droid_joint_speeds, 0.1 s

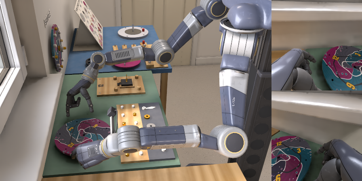R joints -9 50 -15 37 52 -50 -4, 646 82 39, -19 58 -79, 95 32 0, 58, tips 15 -4 124, 15 94 127, 6 43 75, -10 40 66, -21 39 60. L joints 73 37 -65 77 65 -51 10, 563 332 40, 20 -58 -79, -95 -32 0, 59, tips 15 4 125, 15 -96 126, 6 -43 74, -10 -40 66, -21 -39 60. Torso joints 595. Base. Camera 358 1080 760, 4 -85 -52, -100 -5 -1

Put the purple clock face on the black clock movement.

[-0.07, 0.01, 0.06, -0.25, 0.10, 0.16, -0.21, 0.42, 0.001, 0.037, 0.005, 0.000, -0.016, 0.002, 0.000, 0.000, -0.009, 0.000, 0.000, 0.000, 0.000, 0.000, 0.000, -0.05, -0.10, 0.00, -0.16, 0.02, 0.13, -0.17, 0.47, 0.000, 0.000, 0.000, 0.000, 0.014, 0.001, 0.000, 0.000, 0.000, 0.000, 0.000, 0.000, 0.000, 0.000, 0.000, 0.000, 0.000, 0.000, 0.00]
